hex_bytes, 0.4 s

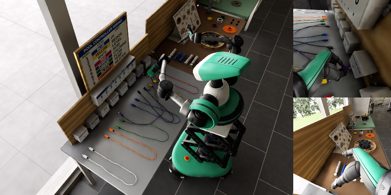R 289 1090 1437, -60 71 36, 52 0 85, 96, tips 15 -12 123, 21 106 124, 4 106 125, -13 107 122, -28 104 102. L -12 1284 1233, -47 76 45, 48 -21 85, 2, tips 16 -34 124, 17 -58 125, 6 -45 63, -10 -42 56, -22 -42 51. Base. Camera 1353, 0 79 61, 100 0 0

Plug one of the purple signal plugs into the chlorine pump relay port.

8008008008008008000008008008008008008008008008008008008008008008007F47F98108157CA7D3FFF800800800800800800800800800800800800800800800800800800
